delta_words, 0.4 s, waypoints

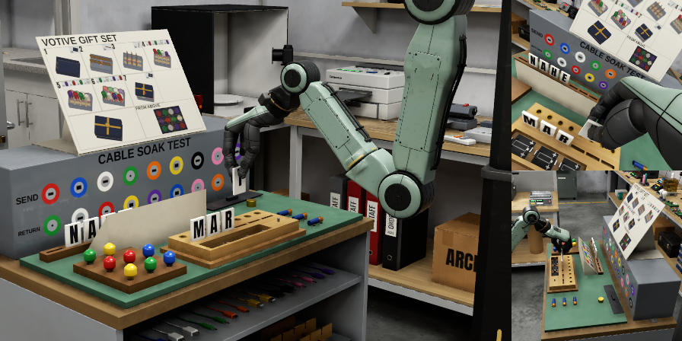R -35 440 1826, -13 98 -12, -75 -2 66, 1, tips 19 45 148, 31 65 150, 8 66 149, -14 52 68. Base. Camera 627, 0 24 97, 100 -1 0

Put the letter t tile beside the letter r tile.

R right 5 down 62 away 1 tipaway 1 cw 1 close 1t501514495i499493497m499493496r500500500 B500500500
